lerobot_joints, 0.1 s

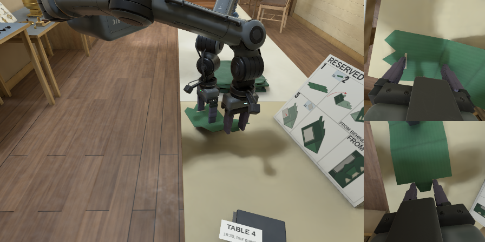R joints 100 9 -121 64 -68 21 3, 606 -112 105, 1 -1 -100, 60 80 -1, 43. L joints 96 8 -122 97 -54 -2 -129, 448 7 19, 9 -7 -99, 79 -60 11, 94. Torso joints 626. Base. Camera 760 -682 580, -41 66 -63, 84 54 2
{"right_j1.pos": 100.4, "right_j2.pos": 8.7, "right_j3.pos": -121.1, "right_j4.pos": 63.6, "right_j5.pos": -68.0, "right_j6.pos": 21.2, "right_j7.pos": 3.1, "right_grip.pos": 46, "left_j1.pos": 96.5, "left_j2.pos": 8.1, "left_j3.pos": -121.9, "left_j4.pos": 97.3, "left_j5.pos": -54.4, "left_j6.pos": -2.3, "left_j7.pos": -128.9, "left_grip.pos": 100, "t1.pos": 625.5, "forward.pos": 0.0, "left.pos": 0.0, "turn_left.pos": 0.0}

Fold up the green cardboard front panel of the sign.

{"right_j1.pos": 102.8, "right_j2.pos": 10.5, "right_j3.pos": -117.5, "right_j4.pos": 71.3, "right_j5.pos": -70.4, "right_j6.pos": 19.8, "right_j7.pos": 8.1, "right_grip.pos": 41, "left_j1.pos": 96.0, "left_j2.pos": 7.3, "left_j3.pos": -122.2, "left_j4.pos": 96.0, "left_j5.pos": -54.8, "left_j6.pos": -1.5, "left_j7.pos": -129.1, "left_grip.pos": 100, "t1.pos": 624.9, "forward.pos": 0.2, "left.pos": 0.1, "turn_left.pos": 0.0}
